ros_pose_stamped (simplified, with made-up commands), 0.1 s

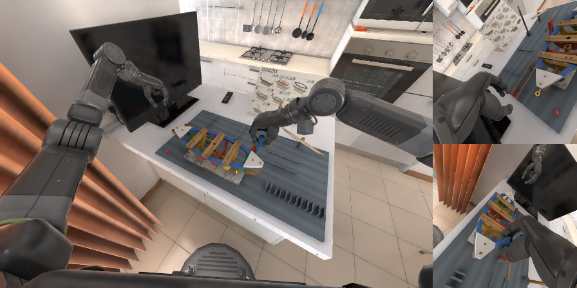R 426 -131 1122, 1 0 -100, 45 89 1, 9, tips 15 33 124, 24 56 125, 6 57 125, -10 42 59, -22 40 54. L 637 288 1135, 0 0 -100, -59 81 0, 25, tips 15 -27 124, 24 -66 125, 6 -67 125, -10 -41 66, -21 -39 60. Base. Head 3 47. Camera 72 4 1485, 68 3 -73, 5 -100 0
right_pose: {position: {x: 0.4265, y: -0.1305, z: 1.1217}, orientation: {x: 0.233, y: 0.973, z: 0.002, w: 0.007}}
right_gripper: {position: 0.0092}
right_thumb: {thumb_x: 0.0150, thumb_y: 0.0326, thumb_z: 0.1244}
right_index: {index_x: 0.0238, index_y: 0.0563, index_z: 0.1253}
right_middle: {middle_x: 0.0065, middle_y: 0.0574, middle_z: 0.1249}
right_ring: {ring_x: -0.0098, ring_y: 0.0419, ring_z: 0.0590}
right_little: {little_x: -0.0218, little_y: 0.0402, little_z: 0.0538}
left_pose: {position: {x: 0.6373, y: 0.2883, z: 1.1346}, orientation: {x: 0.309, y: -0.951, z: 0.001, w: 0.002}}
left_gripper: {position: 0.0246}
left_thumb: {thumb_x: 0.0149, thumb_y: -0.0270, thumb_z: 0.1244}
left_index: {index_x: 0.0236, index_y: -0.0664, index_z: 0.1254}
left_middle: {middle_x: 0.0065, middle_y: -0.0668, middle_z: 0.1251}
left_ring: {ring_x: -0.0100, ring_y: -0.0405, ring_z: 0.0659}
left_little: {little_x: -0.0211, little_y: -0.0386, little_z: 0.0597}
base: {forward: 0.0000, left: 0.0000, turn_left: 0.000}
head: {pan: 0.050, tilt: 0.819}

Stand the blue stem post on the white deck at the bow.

right_pose: {position: {x: 0.4007, y: -0.1422, z: 1.1007}, orientation: {x: 0.232, y: 0.973, z: 0.001, w: 0.002}}
right_gripper: {position: 0.0000}
right_thumb: {thumb_x: 0.0152, thumb_y: 0.0383, thumb_z: 0.1230}
right_index: {index_x: 0.0235, index_y: 0.0539, index_z: 0.1246}
right_middle: {middle_x: 0.0063, middle_y: 0.0544, middle_z: 0.1235}
right_ring: {ring_x: -0.0099, ring_y: 0.0420, ring_z: 0.0594}
right_little: {little_x: -0.0213, little_y: 0.0401, little_z: 0.0545}
left_pose: {position: {x: 0.6375, y: 0.2879, z: 1.1343}, orientation: {x: 0.309, y: -0.951, z: 0.000, w: 0.002}}
left_gripper: {position: 0.0245}
left_thumb: {thumb_x: 0.0152, thumb_y: -0.0274, thumb_z: 0.1244}
left_index: {index_x: 0.0236, index_y: -0.0661, index_z: 0.1254}
left_ring: {ring_x: -0.0100, ring_y: -0.0406, ring_z: 0.0659}
left_little: {little_x: -0.0208, little_y: -0.0386, little_z: 0.0598}
base: {forward: -0.0001, left: 0.0000, turn_left: 0.000}
head: {pan: 0.048, tilt: 0.818}
